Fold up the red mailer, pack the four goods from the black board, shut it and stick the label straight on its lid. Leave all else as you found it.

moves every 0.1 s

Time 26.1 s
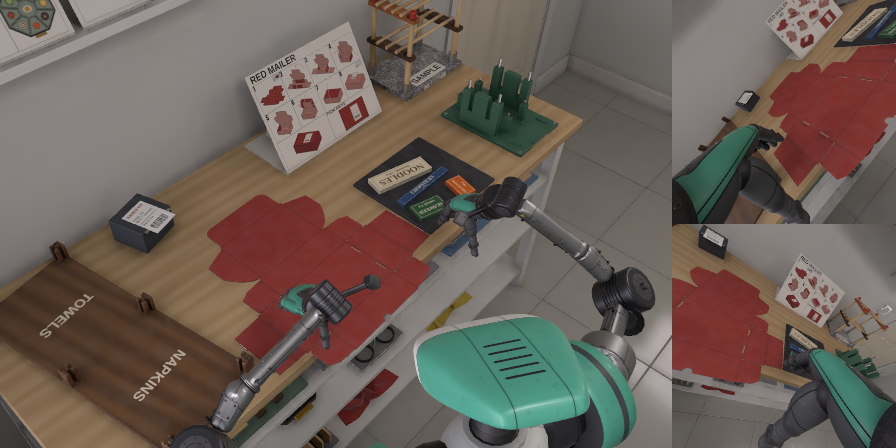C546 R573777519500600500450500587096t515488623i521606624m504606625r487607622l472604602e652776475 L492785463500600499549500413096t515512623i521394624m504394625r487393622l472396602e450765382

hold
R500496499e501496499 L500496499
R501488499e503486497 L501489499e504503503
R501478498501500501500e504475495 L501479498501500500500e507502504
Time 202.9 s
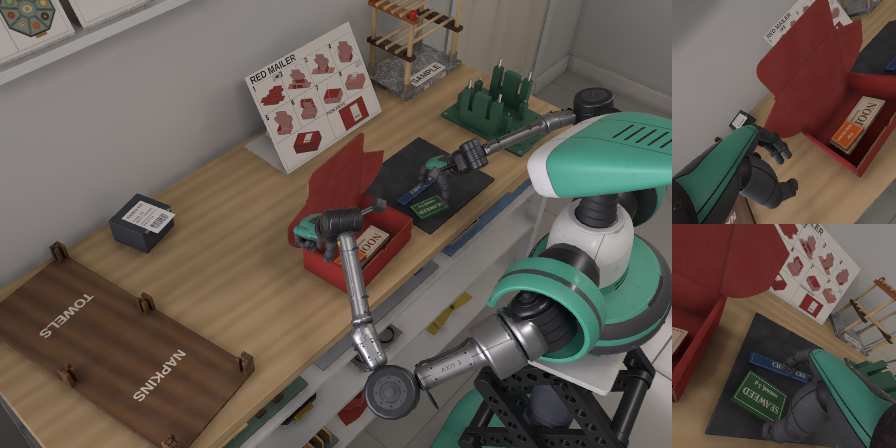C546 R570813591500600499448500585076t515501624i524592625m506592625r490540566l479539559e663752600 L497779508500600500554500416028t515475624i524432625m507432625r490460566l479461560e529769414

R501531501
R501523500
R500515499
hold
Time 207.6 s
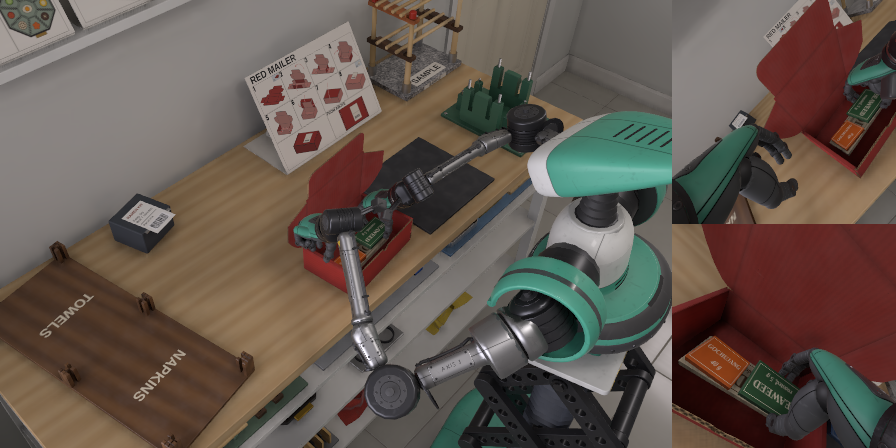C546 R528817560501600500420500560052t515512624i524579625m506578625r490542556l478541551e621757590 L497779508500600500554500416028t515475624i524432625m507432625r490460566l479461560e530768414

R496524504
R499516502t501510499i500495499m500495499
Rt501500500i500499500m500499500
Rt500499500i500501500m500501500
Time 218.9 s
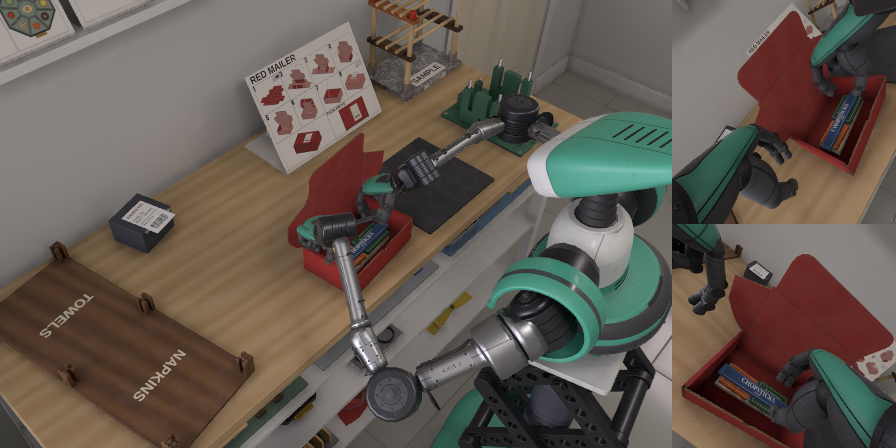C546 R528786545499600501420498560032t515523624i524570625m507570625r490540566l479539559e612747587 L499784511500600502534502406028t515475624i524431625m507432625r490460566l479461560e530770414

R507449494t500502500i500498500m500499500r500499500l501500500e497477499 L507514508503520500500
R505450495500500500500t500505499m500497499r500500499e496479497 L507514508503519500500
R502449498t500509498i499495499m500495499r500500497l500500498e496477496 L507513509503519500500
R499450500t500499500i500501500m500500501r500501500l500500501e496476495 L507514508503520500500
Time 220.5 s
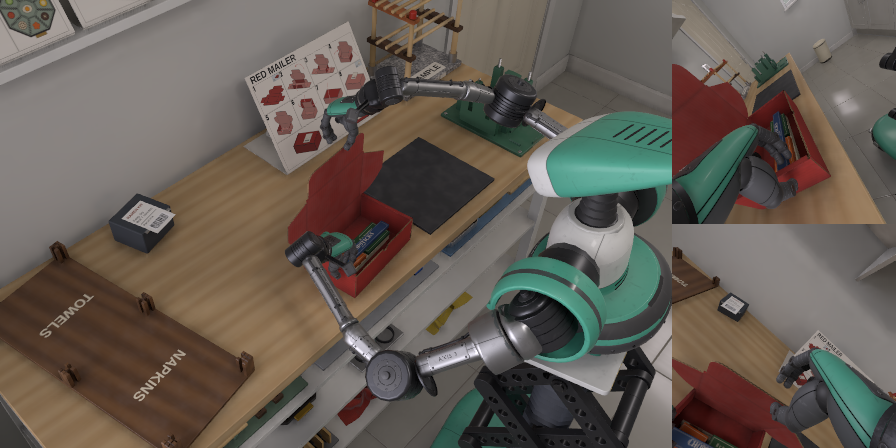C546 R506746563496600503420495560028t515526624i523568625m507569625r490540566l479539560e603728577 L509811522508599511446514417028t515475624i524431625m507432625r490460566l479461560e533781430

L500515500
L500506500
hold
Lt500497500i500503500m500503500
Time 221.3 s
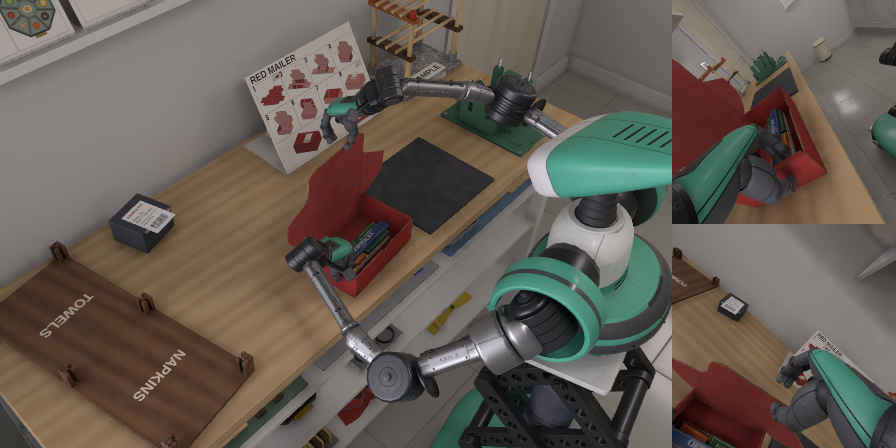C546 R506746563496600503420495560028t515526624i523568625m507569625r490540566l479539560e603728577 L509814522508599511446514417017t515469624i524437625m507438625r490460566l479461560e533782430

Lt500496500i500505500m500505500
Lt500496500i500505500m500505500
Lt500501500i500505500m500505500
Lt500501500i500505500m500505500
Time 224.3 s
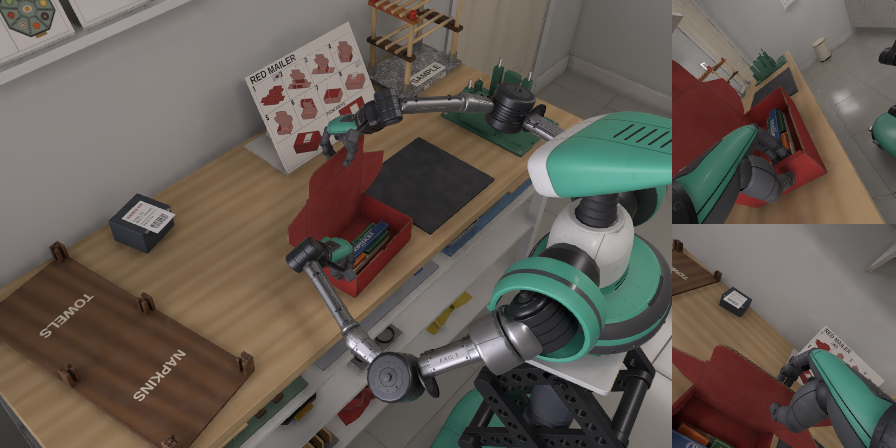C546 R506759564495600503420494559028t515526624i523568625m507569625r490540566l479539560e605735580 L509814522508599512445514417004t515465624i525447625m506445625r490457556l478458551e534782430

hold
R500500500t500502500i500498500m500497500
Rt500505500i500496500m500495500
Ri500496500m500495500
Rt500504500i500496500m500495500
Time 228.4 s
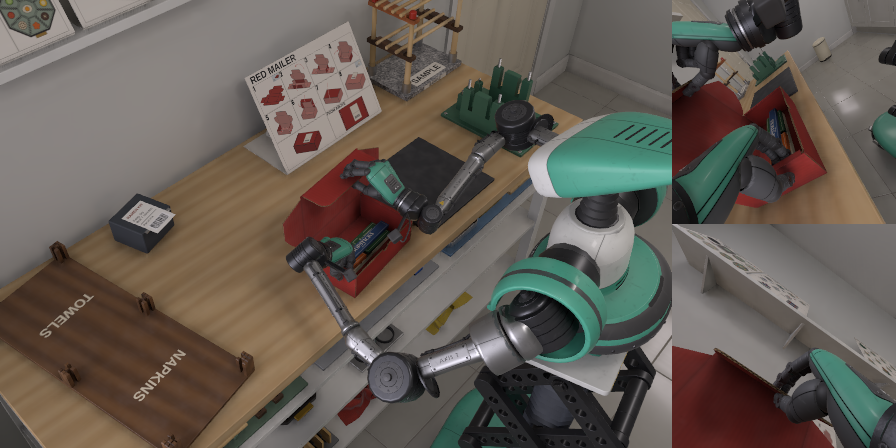C546 R512771559426540554469408524003t516539624i525557626m508558628r490543556l478541551e613752586 L509814522508599512445514417004t515465624i524447625m506445625r490457556l478458551e533782430

R501516498492500487500t500500499i500501499m500500499
R500517499490500485500t500500499i500500499m499498498e502497502
R500519499488500483500t500497500i499501499m499499497r500499501l500499501e502496502
R500520499487500481500t500490500i499506499m498503496r500499502l501498503
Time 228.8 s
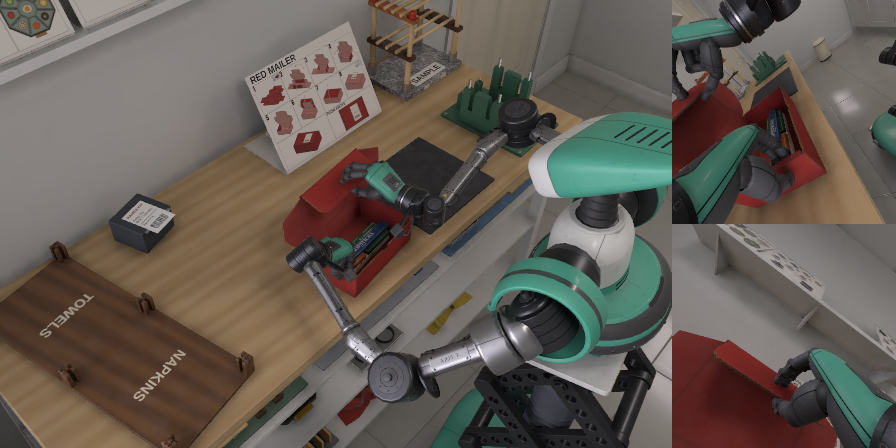C546 R513776559435559548453419536023t515531624i526566627m509572629r490543556l478541551e614751588 L509814522508599512445514417004t515465624i524447625m506445625r490457556l478458551e533782430

R500520499487500481500t500484500i498511498m498504494r500498506l501498505
R500519499487500481500t500479499i498515497m498506494r500499504
R501513500488500483500t500486500i500513499m498510496r500497504
R502509499492500487500t500495500i499507499m499507500r500499505l500500502
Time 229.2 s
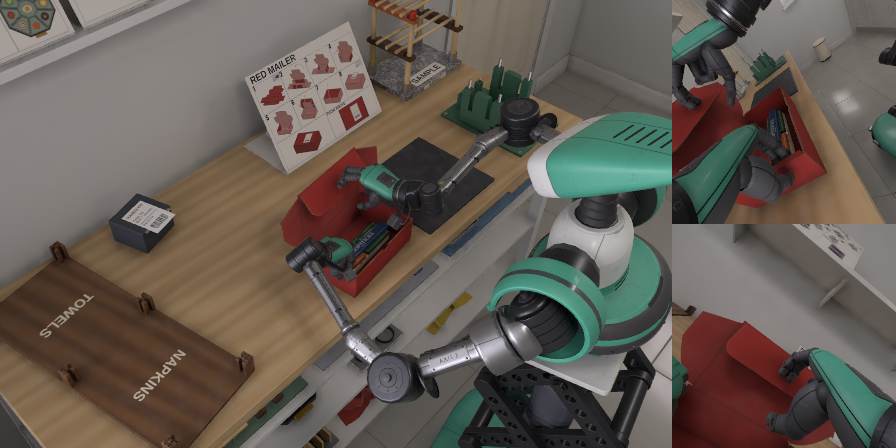C546 R515783557451580536436440548054t515512624i525582624m506580622r490540562l479539556e615751588 L509814522508599512445514417004t515465624i524447625m506445625r490457556l478458551e533782430

R502506499496500493500i499502500m499501502
R502496498501500501500i498500501m500499503l500500502e499494500
R502486499505500507500t500501500i499498501l500500502 Lt503478491i497510496m499512493
R502477499507500509500i499498501r500500501 Lt501492498i499503499m500504498
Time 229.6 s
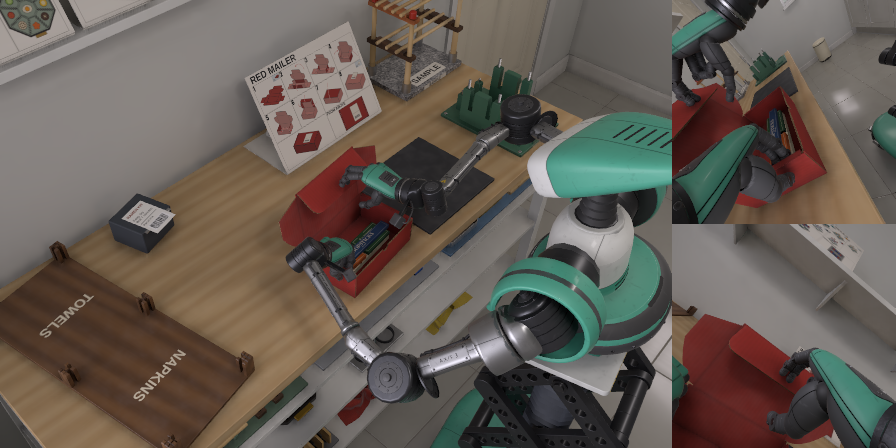C546 R516780557449577538438436546052t515514624i523582625m506579625r490540565l478539558e615749588 L509814522508599512445514417004t515465624i524446625m505445625r490457556l478458551e533782430

R501474500506500508500i500497500 Lt500501500i500499500m500499500
R498470501503500505500i501498500l501500501 Lt500501500i500499500
R499467504500500502500t500502500i501498500e503486503 Lt500502500i500498500m500498500
R513470507492499501500t500508500i501493500e517487511 Lt500502500i500498500m500498500
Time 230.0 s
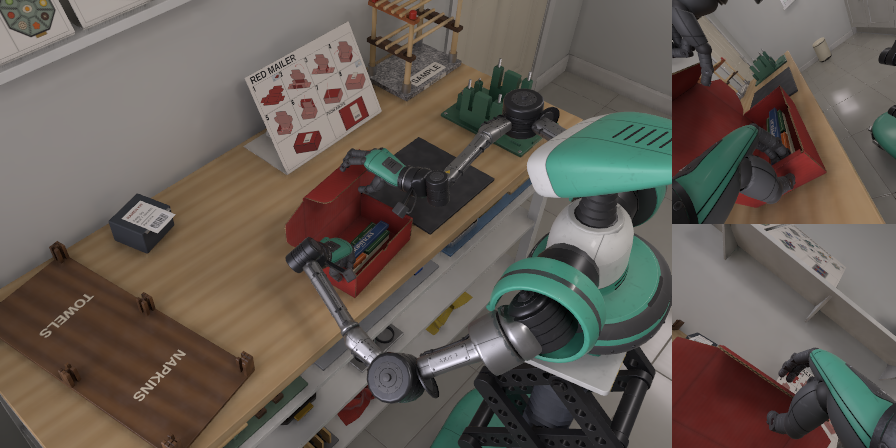C546 R516767558444573540442431544050t515515624i524579625m506580625r490540566l479539559e616746589 L509814522508599512446514417009t514467624i524444625m506443626r490457556l478458551e533782430

R530477509485497501500t500511500i500489500e536493520 L500499500500499499500t500505500i500493500m500493500r500501501l500501501
R539482512481496501500t500507499i500497500m500495499r500500499l500500499e548497523 L500490499500494496500t501509500i501487500m500487499r500500503l501502504
R540484515480496501500t500499500i500499500m500498500r500501500l499500500e554498521 L500479498501489491500t501506500i500489500m501490499r500501504l500501503
R538489520480496501500t500502500i500497500m500493500r500501500l500500501e560499517 L499475496501486488500m501495500r500503504l501502505
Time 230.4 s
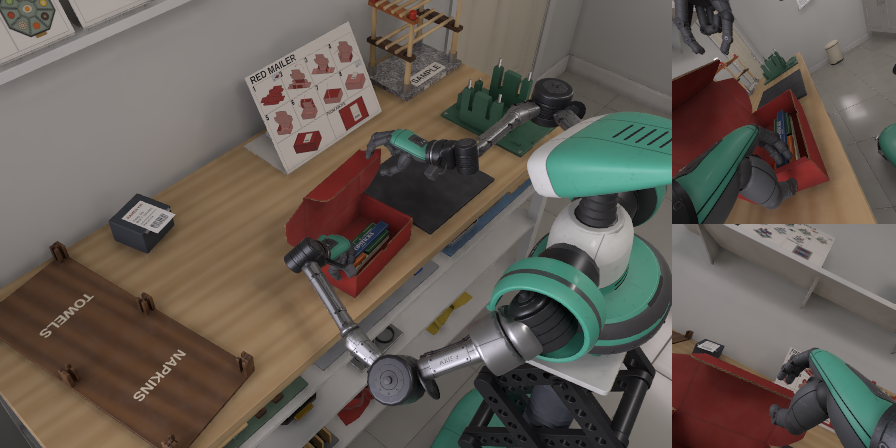C546 R531760562441579516440444558039t515522624i524573625m506577625r490540566l478539559e634744598 L509809522515598513456519412028t515475624i525432625m506431625r490458559l478459554e533782429

R534493526480496500500r500500501l500500501 L497475495501485488500r500502506l500500503
R530499533480496500500t500503500m500495500 L494477494500485488500i499500500l500500503
R526504538480495501500t500502500m500495500 L492478492501485488500l500500502
R522507540480495501500t500507499i499496499m500496499r500500499l500500499 L490479491501485488500r500500502
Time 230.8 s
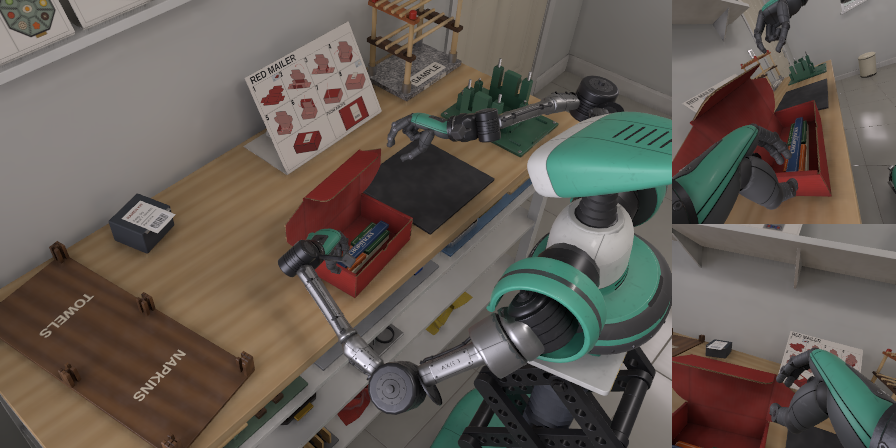C546 R543760575440579489437461567030t515525624i524568625m506570625r490540567l479539560e661744600 L507799519528594519480525405028t515475624i524432625m507432625r490460565l478460558e533781424

R519509542480496501500t501517496i499491498m500492497r500500497l501500497 L488481489501485488500e499494486
R513513542480496500500t500501500i500499500m500499500r500500499l501500500 L485481489500485488500l501500501
R505517542480496501500t500495501i501503501l500500501 L485482488500485488500
R495521539480496501500 L484483489501485488500
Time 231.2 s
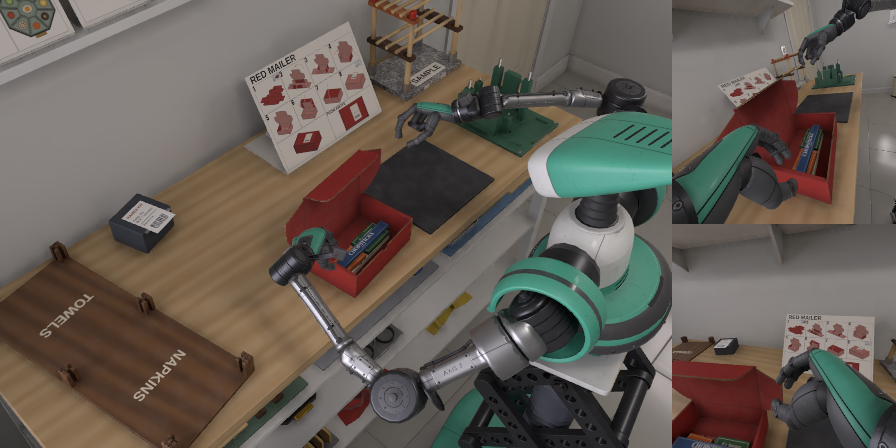C546 R547766591440572464433481572024t515528624i524567625m506568625r490540565l479539559e677744597 L502791515539588526506526404028t515475624i524432625m507432625r490460566l479460559e533779419

R488523536480496501500r500500501 L484484489501485488500l500501501
R487521528481496501500i500501500 L483484490501485488500
R489516520482497501500 L482484492500485488500
R494508510488498501500 L482484495500485488500
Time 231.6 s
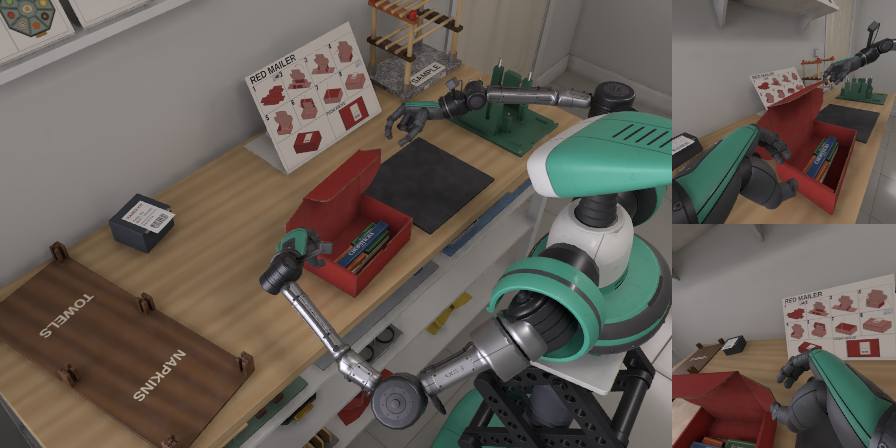C546 R542773601442558443429499571028t515526624i524568625m506568625r490540566l478539560e673746599 L495784512547580536531524408028t515475624i524432625m507432625r490460566l478461560e533777415

L481485497501485488500
R501500500 L480486500501485488500
L480486502501485488500
L480488506501485488500
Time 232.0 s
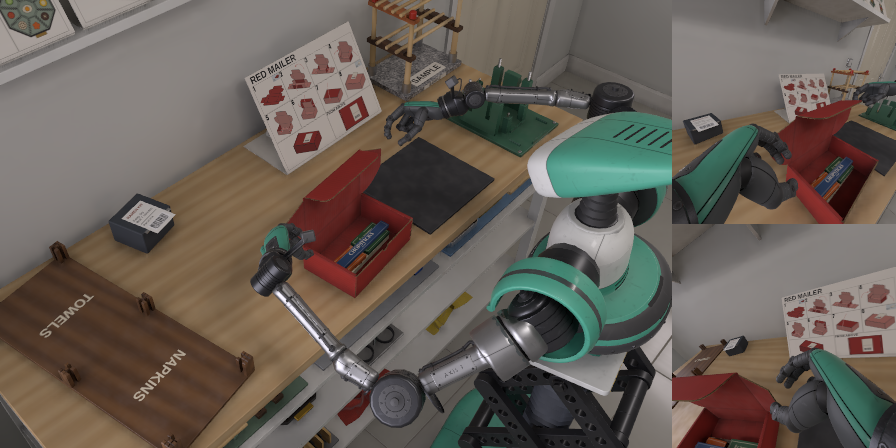C546 R542773601442557442429500571028t515526624i524568625m506568625r490540566l478539560e672747599 L486778513552571548554517417028t515475624i524432625m507432625r490460566l478461560e532775415

L480490508500485488500
L480490508500485489500
L481490508501485489500
L485492507501485488500
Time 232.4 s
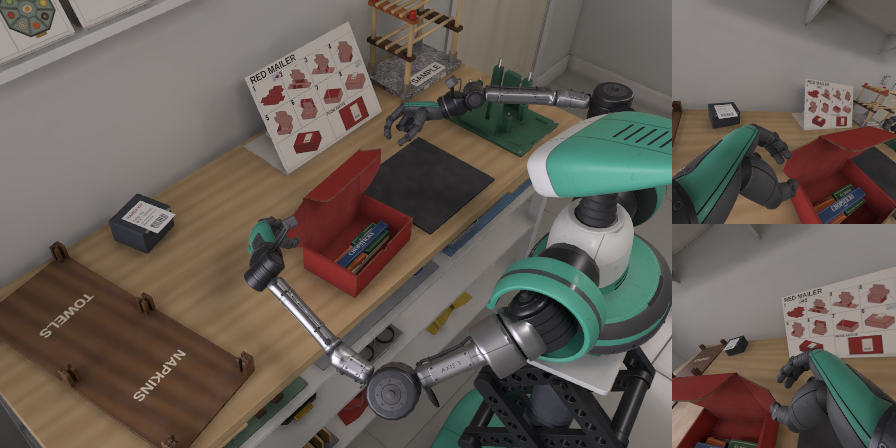C546 R542773601442557442429500571028t515526624i524568625m506568625r490540566l478539560e672747599 L478773517552562560572506431028t515475624i524432625m507432625r490460566l478461560e531774418

L489494504501486489500
L494497501500491494500
L498498500500496498500
hold
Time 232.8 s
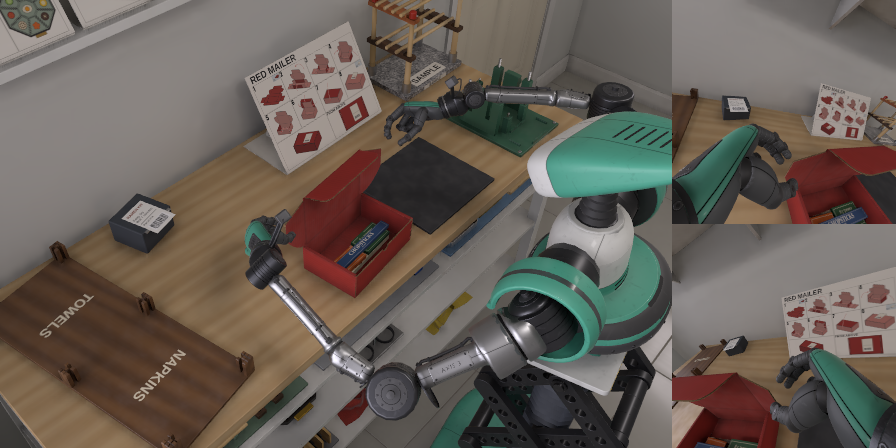C546 R542773601442557442429500571028t515526624i524568625m506568625r490540566l478539560e672747599 L476772518549557565580500440028t515475624i524432625m507432625r490460566l478461560e530773418

hold
L500500500
hold
R493501499 L498501507
R481502497500501500500e483500503 L495503518500499500500
R474507494e476501504 L497508525
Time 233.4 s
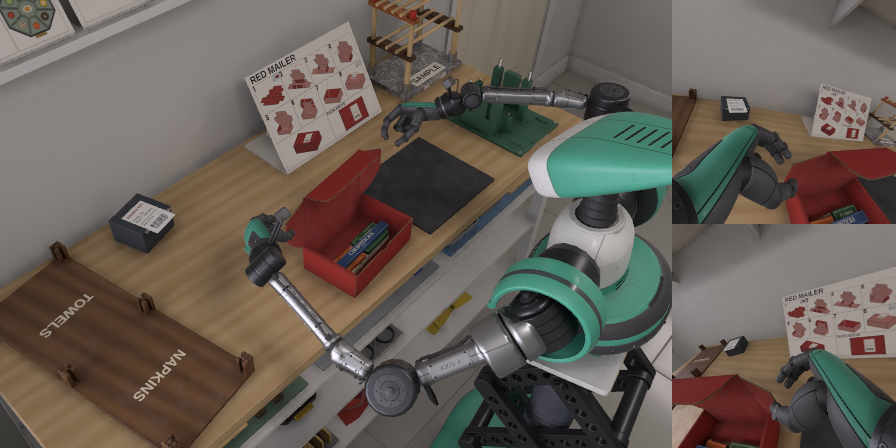C546 R539774601442557442429500571028t515526624i524568625m506568625r490540566l478539560e669747599 L475772521549557566580500440028t515475624i524432625m507432625r490460566l478461560e530773421

R476513488 L505514524
R481518483 L513518521
R483516481 L516516520
R487513485 L513513515e502505502
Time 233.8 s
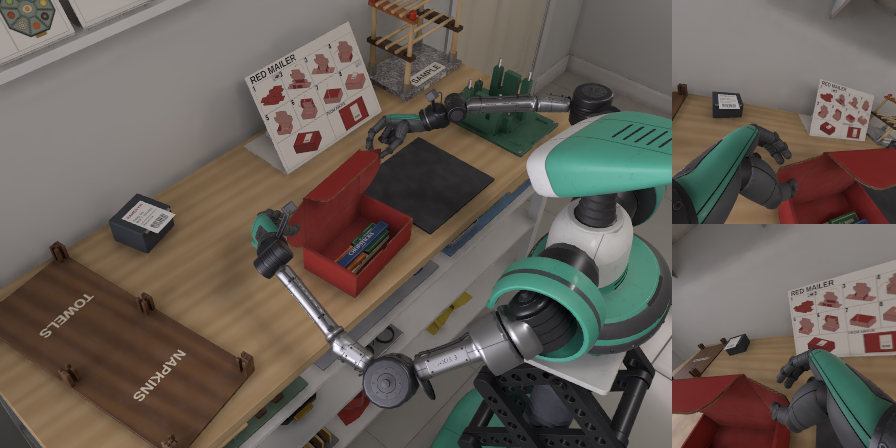C546 R530780595442557442430500571028t515526624i524568625m506568625r490540566l478539560e660749600 L479779530549557566580500440028t515475624i524432625m507432625r490460566l478461560e530776425

L507507508
R499502499 L501501502
hold
Rt500504500i500495500m500495500 Lt500496500i500504500m500505500
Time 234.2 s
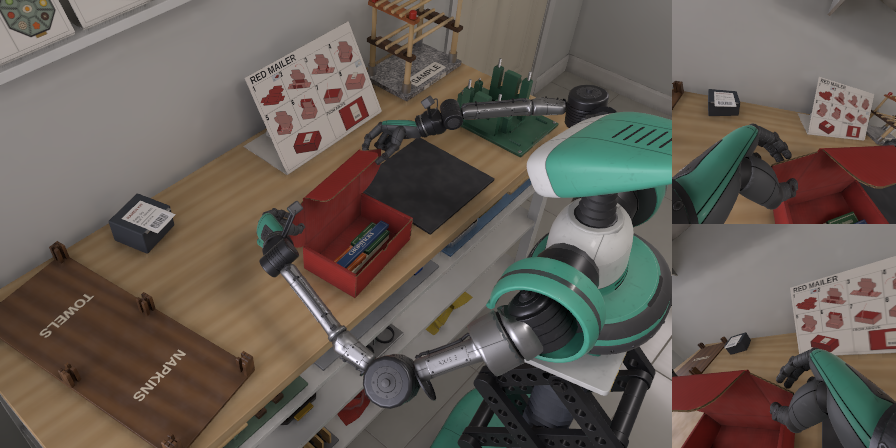C546 R528782593441557442430500571028t515526624i524568625m506568625r490540566l478539560e659750600 L480781533549557566580500440028t515475624i524432625m507432625r490460566l478461560e531777425

hold
Rt500504500 Li500504500m500505500
Rt500504500i500495500m500495500 Lt500497500i500504500m500505500
Ri500495500m500495500 Lt500497500i500504500m500505500
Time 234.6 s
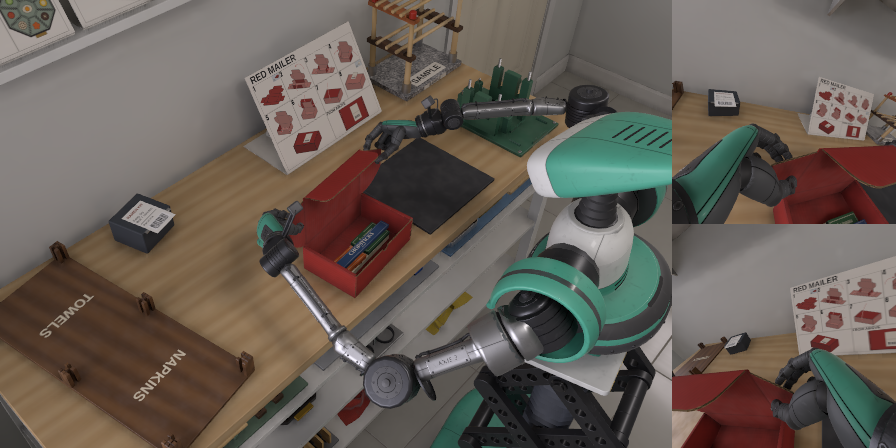C546 R528782593441557442430500571018t515530624i524563625m506563625r490540566l478539560e659750600 L480781532549557566580500440019t515471624i524436625m507438625r490460566l478461560e531777425

Rt500503500i500495500 Lt500497500i500504500m500505500
Rt500503500i500495500m500495500 Lt500497500i500504500m500505500
Rt499504500i500495500m500495500 Lt500497500i500504500m500505500
Ri500495500m500495500 Lt500497500i500504500m500505500
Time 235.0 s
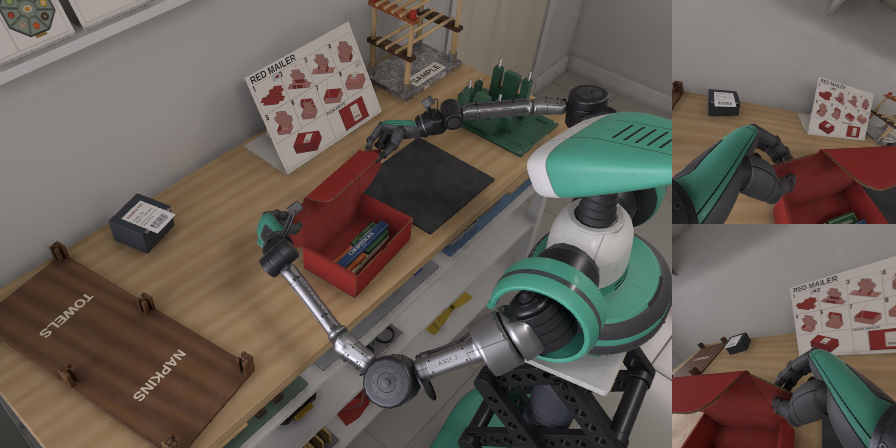C546 R528782593441557442430500571008t515534624i524556626m506557625r490540566l478539560e659750600 L480781532549557566580500440010t516467624i524441625m507444626r490460566l478461560e531777425

Rt500504500i500495500m500495500 Lt499496500i500505500m500506500
Rt500504500i500495500m500495500 Li500505500m500501499
Rt500502500 Lt500496500i500505500m500500499
Rt501509497i498495498m500497498r500500499l501500499 Lt500496500i500504500
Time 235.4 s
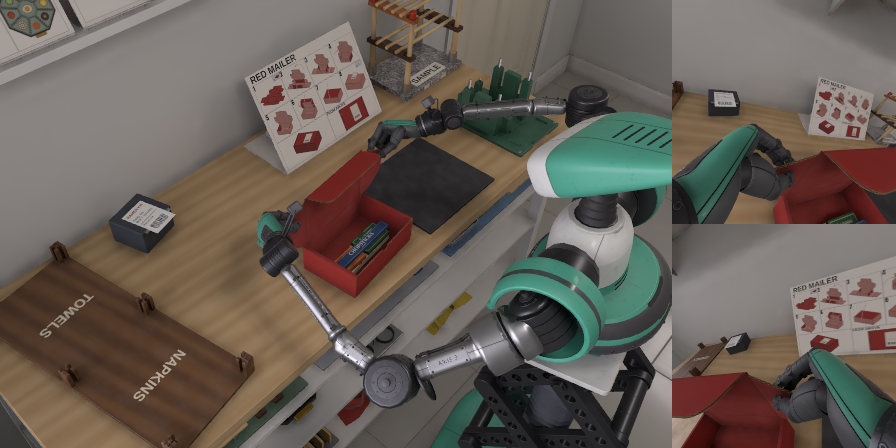C546 R528782593441557442430500571001t515536625i525552626m506552626r490540566l478539560e659750600 L480781532549557566580500440002t515464624i524447626m507446625r490460566l478461560e531777425

Rt502520492i497491495m499493495r500500497l501500497 Lt500499500i500502500
Rt504528487i496488493m499489492 Lt501491497i498505498m499505498r500500499l501500499
Rt503526488m499489493r500500497 Lt502481492i497510495m499510495r500500497l501500497
Rt503526488i496486494m499488493r500500497l501500497 Lt503473487i496513493m499513493
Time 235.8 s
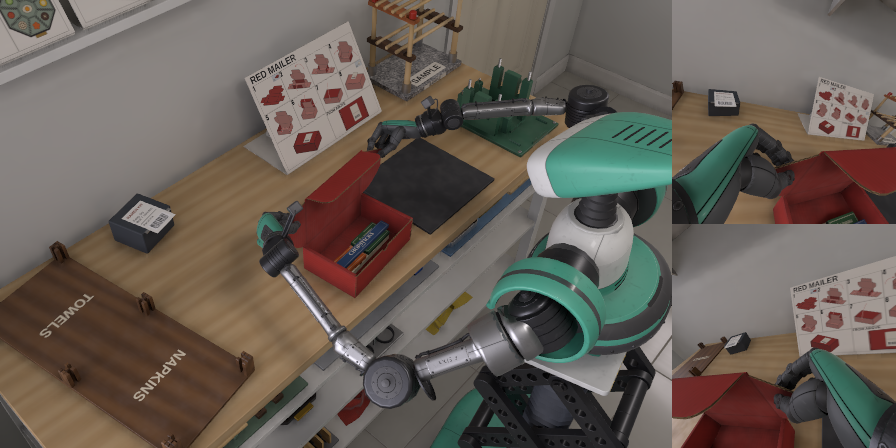C546 R528782593441557442430500571000t515539623i523552625m507551624r490540563l479539557e659750600 L480781532549557566580500440000t515461624i523448625m506448624r490460565l479461559e531777425

Rm498488494 Lt503475488r500500497
Rr500500497 L500500499500496500500t503475489i497514494r500500497l501499497
Rr500500497l500500498 L501500498500489500500m496512494
R501501500500504499500 L503499497500484500500r500500497
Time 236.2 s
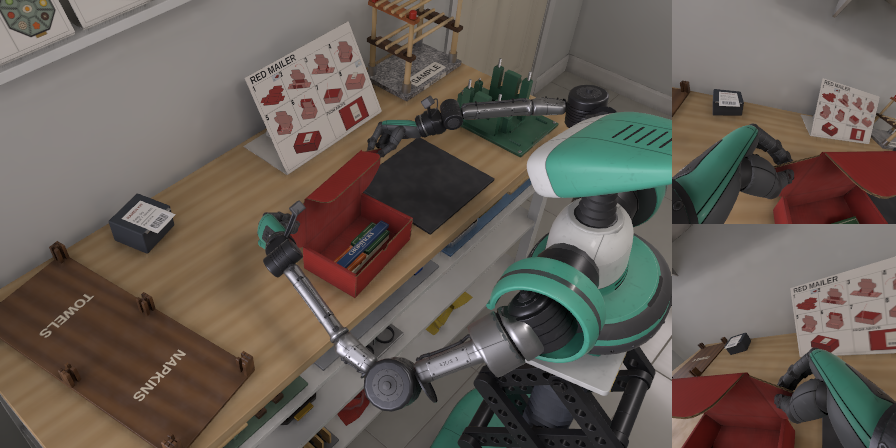C546 R528782593441557442430500571000t514539624i520552625m506551625r491540560l479539554e659750600 L480781532544557569584500446000t515461624i523449625m508448624r490460561l479460555e531777422

R502501498500511499500 L506500496500482500500t503475488i497513494r500499497l500500498
R502501497500516499500i500486494r499501498l500501498 L507500496500481500500
R502501497500519500500 L508501496500481500500m503513493r500499498l500500498
R502501497500520500500e499507499 L509501496500481500500
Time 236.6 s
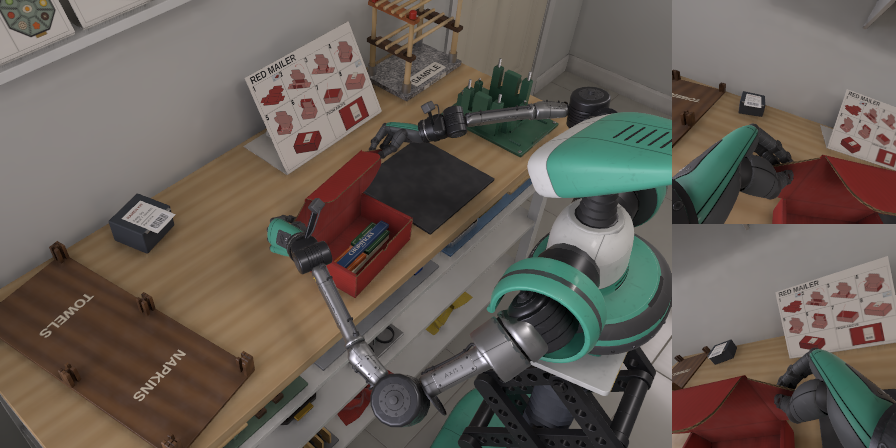C546 R529782593432558455445500584000t514539624i522551625m506552625r490540557l479540552e660752600 L482781531524558578596500470000t514461623i523450625m502448625r490459558l479460553e534778415

R503500494500520500500 L511501497500481499500i497512495r500499498l500499499
R504500490500519500500i498489495m499487492r500502499l500501499 L512501498500481499500
R504500488500519501500 L514501500500481499500m504514492l500499499
R503500486499519501500 L515501501499481499500r499499499l500499499
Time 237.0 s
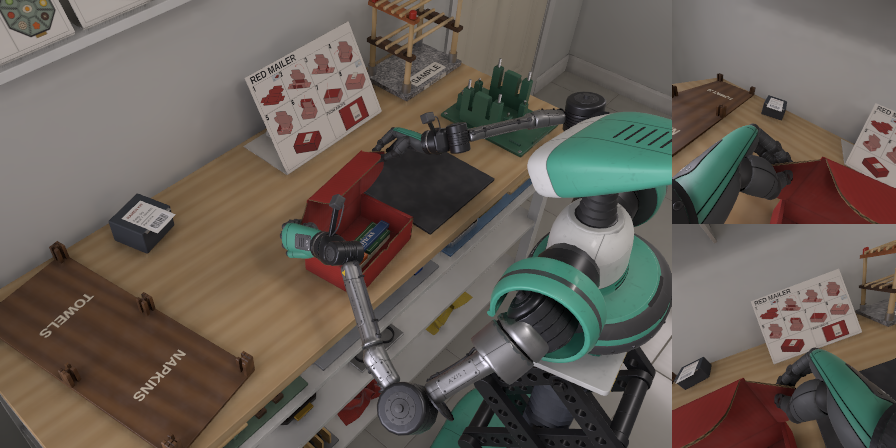C546 R530782591422558476471500596000t514540623i523551625m509552625r490542556l478541551e657755600 L486781530502557582600501498000t513461623i522450625m501447625r490459557l478459552e538783414

R502499484499519501500t503524489m496485491r500501499l500501500 L516502503499481499500e505514517
R500499482500519500500 L516502505500481499500t504475489i498513494m504515491r499498499
R498499481500518500500 L516501507500482499500
R496499480500515500500e466507494 L517501509500485499500
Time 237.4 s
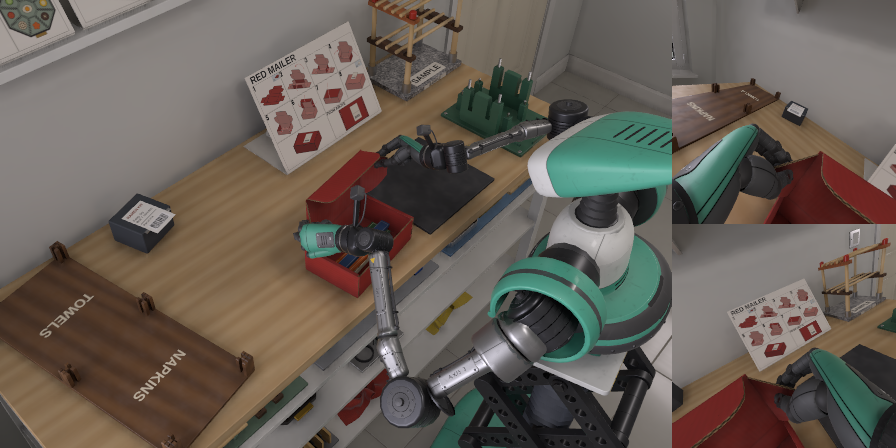C546 R531782586418557499499500600000t515540623i523552625m508552625r490543556l478542551e647759598 L491781530479557579597500525000t514460623i523448626m504448624r490457556l478458551e540789422

R495499480500510500500 L517500512500489500500t502476489i497515493m501513493
R493499480500506500500i497486494m497487493 L516500514500494500500m500511494
R490500481 L514501515
R494502481 L516504511
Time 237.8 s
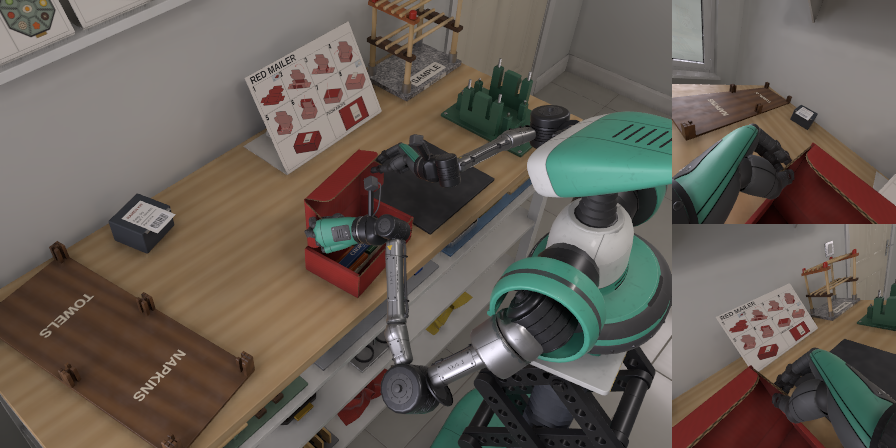C546 R529782581419558510512499599000t518538624i525554626m509552625r490543556l478542551e636761596 L495780533468557576593501538000t515461624i521445626m502449624r490457556l478458551e541792430

R504507477499497501500 L522510503500502499500
R513514474499496504500t500526488i495483493m496487493 L527517495503503499500t503475488i499519492e510508484
R516521473500495509500 L528524492508504501500e516510471
R515526475500495512500e519529494 L526529492511505503500
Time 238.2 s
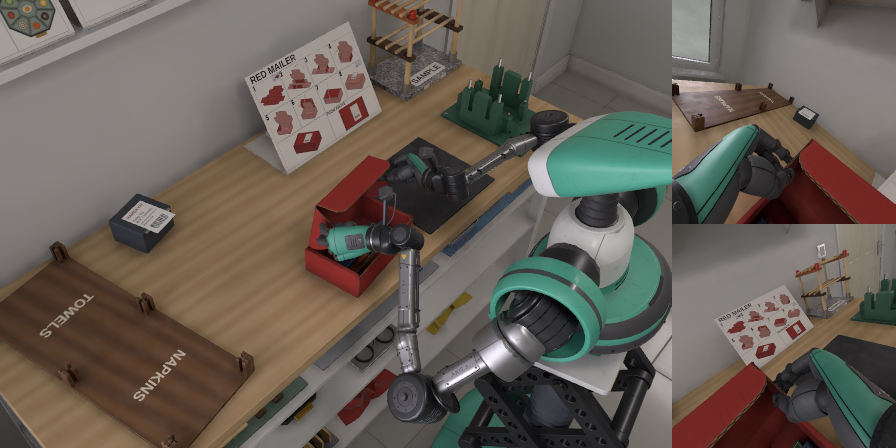C546 R535785576415551513514498599001t518539623i526557627m510555626r490543556l478542551e638765595 L502784529465551579592502540000t517460623i524442627m501448625r490457556l478458551e545795424

R513530477499495513500e523538489 L523533494513505503500
R510533480499495513500e524539486 L519536496513504502500
R507536482500494514500e524536484 L516539498513504502500
R504537485500494513500e523534481 L513540500512505503500
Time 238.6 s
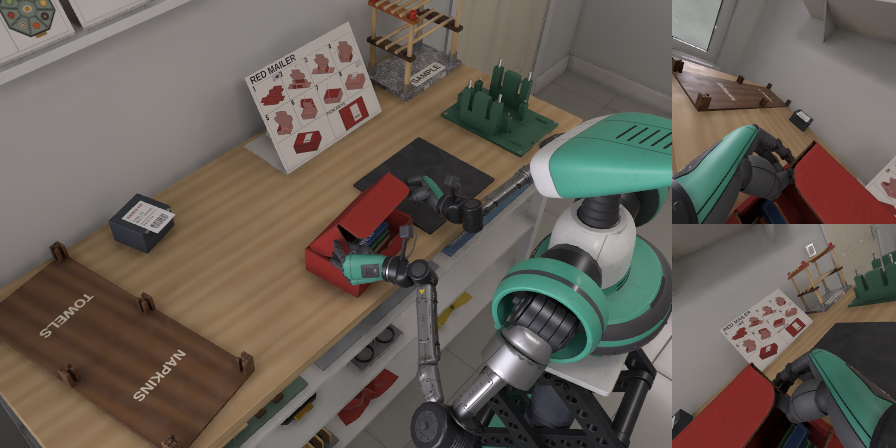C546 R542795570406531514514499599003t517540623i527558627m510557627r490543556l478542551e648780590 L509794524462531587592502540002t516461623i525442627m501446626r490457556l478458551e556799411

R500535487500495511500e525538474 L510538502511505502500e525509486
R498531489499495510500t502521491i494484494m495484492e530543463 L508533503510505501500t502479492i496516494e529512493
R498523491499495506500t501508497i498494498m498494497e525532469 L506524505506504500500t501492497i498506498m502505498e521510498
Rt501500500i500501500m501500500e513513486 L505513505t501500500i499500500m500501500e508503499
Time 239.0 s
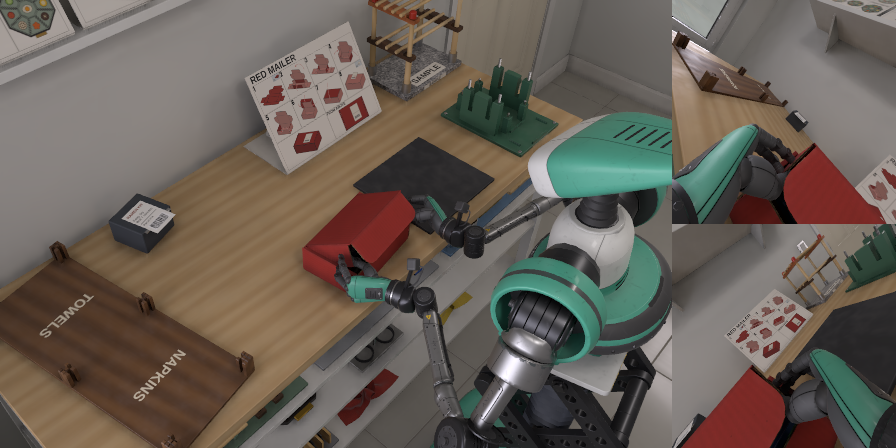C546 R543805568402515513513500599005t516539624i527559628m509558627r490543556l478542551e658796577 L511803523461515591592501539005t515463624i526442627m501445626r490457556l478458551e566804407

Rt500499500m501501500 Lt501500500i499499500m499499500e500499499
R497504497t499498500i499500500m501501500 Lt501501499i500499499m499499499
Rt499498499i499500499m500501499 L501509505498503497500t500501499i500499499m499499499
Rt499495500i500505500m500505499r500499501l500500501 Lt500505499i500494499m500496499r500501502l500501501
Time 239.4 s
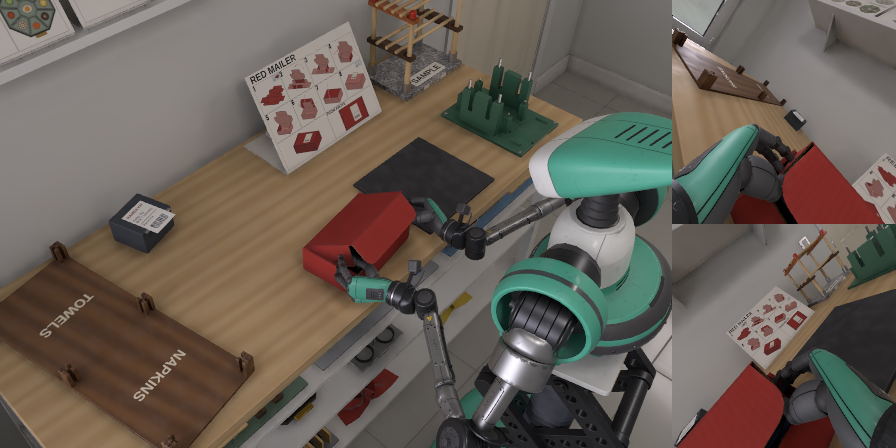C546 R543806566402515510510500599010t517536624i528563628m511560628r490543556l478542551e660796577 L512804523463515592593501537009t516464623i526438627m501442626r490457556l478458551e566803407

Rt499489500i499507497m498510498r500498505l501498503 Lt499509501i498492499m502492500r501504503l501503503
Rt499491501i496506497m497508497l501497504 Lt499507501i498495498m504491500r500501505l501502505
Rt499496500i496503496m495505497r500498510l500499503 Li498499499m503491500r500501504
R498502499t499500500i496498497m496501498l500499502 L499506501i499503498m503492500r500498507
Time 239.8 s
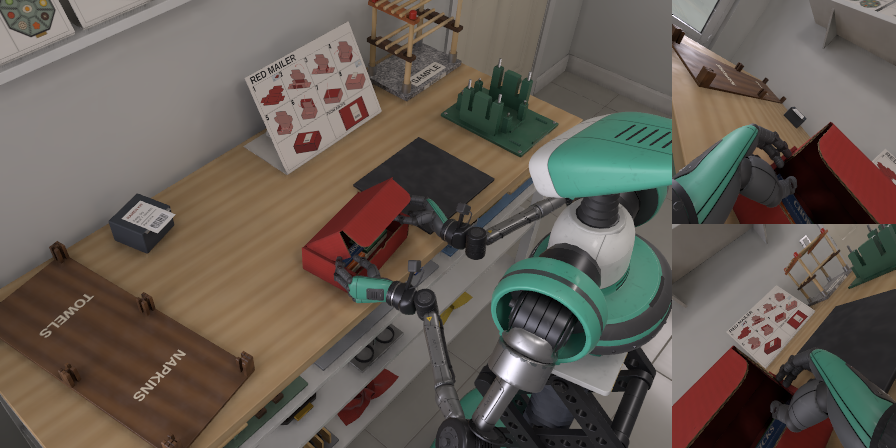C546 R543806566402516510510500600028t516527624i525571625m508570625r490541560l478540555e660796577 L513805524465516592593501536024t515472624i524430626m505436625r490459559l479461555e566803407

R508503494i497496498m496499499r500500509l500500502 L507505494i499505499m503494500r500501508l500499503e514504494
R520503490t500494501i497502499m496503499r500500508 L514503484t500504500i499502499m503492500r500501508e529505486
R527501496t500488501i499510501m496508499r500500503l500500502e526498499 L505497471r500501504l500500502e532500477
R527497509500499498500t500483500i501515502m496514498r500500499e533493500 L487489462i500498500m501497500r500501500e527493473
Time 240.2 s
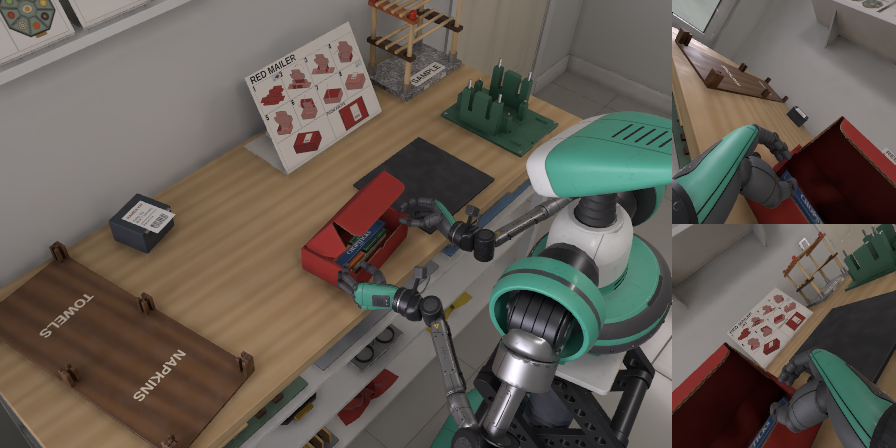C546 R549806564402516509510500600035t515523625i521572623m504575624r490540570l478540557e665795577 L516805518465517592593500536030t515475624i523433625m509427624r490460568l478460558e575804401

R521491521501496494500t500481500i502517502m500517500r500500498l500500502e535484507 L471483464i501498501m498502501r500500498l500501501e518493479
R515487527502493489500t500481500i502516501m503516501r500500498e533473514 L462480470m497504501e508494489
R510485529503490486500t500484500i501515500m503513502r500500498e528464520 L457479477m498505500e491491492
R507482529503489485500m502507501l501500501 L455478481m499503500l501500501e476485491
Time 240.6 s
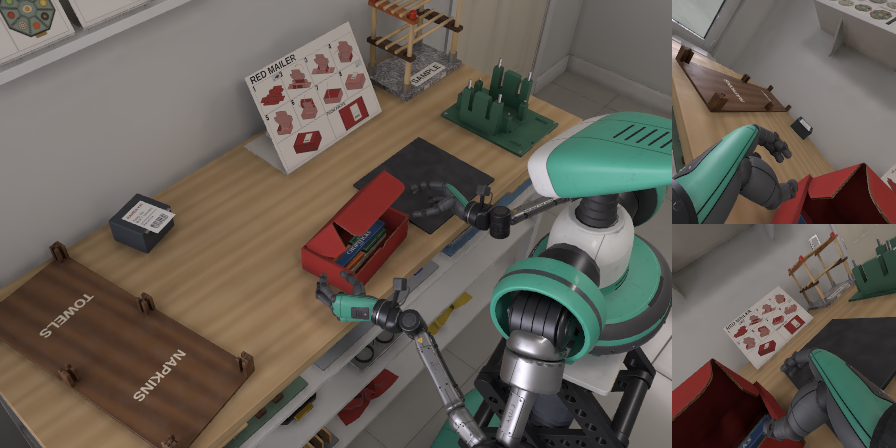C546 R557801574404529501500497600078t515501625i524593625m505595625r490540567l478539559e679785582 L502797505465517592594500535031t515476624i524431625m506429625r490460566l478461559e577800394

R502478526504489485500 L454478483e468482491
R497473522504489484500 L455478485e467480493
R492470516504489484500 L462482488e473482495
R488468510503489484500 L472486492500499500500e481486497
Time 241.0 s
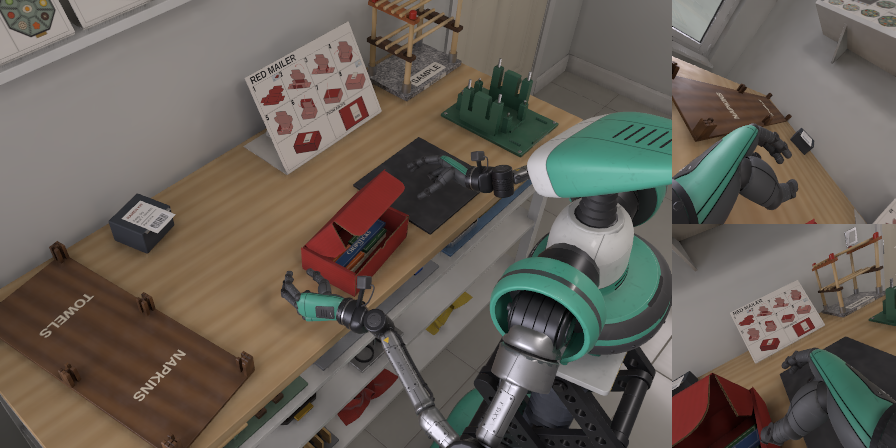C546 R556792583414550488483493598087t515496624i524598625m506598625r490540566l479539559e682767591 L484788499465517592594500535030t515476624i524431626m506431625r490460566l479461560e565793391

R486468506503489484500 L485492495
R485468505503489484500
R484469503503489484500 L499500499
R483469502503489484500 L500500500
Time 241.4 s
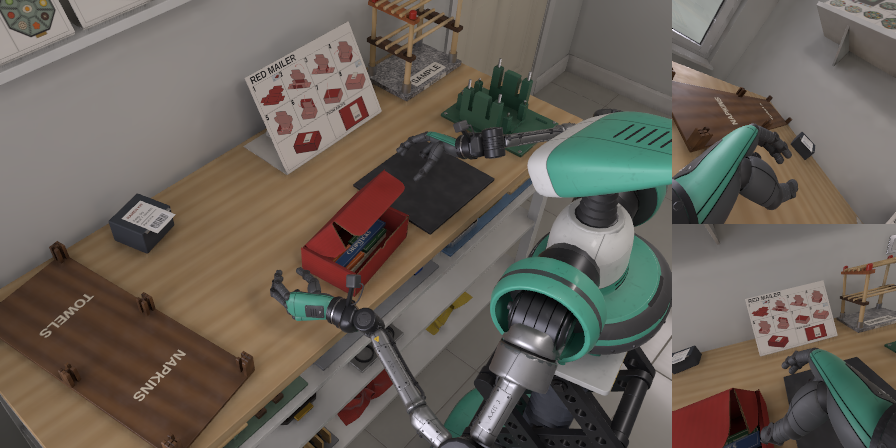C546 R550779585430568478466495594087t515496624i524598625m506598625r490540566l479539559e673763595 L480786498465517592593500536030t515476624i524431626m506431625r490460566l479461560e562790391

R482470500504488484500
R481472496504488484500
R479479488503488484500
R478486480503489484500
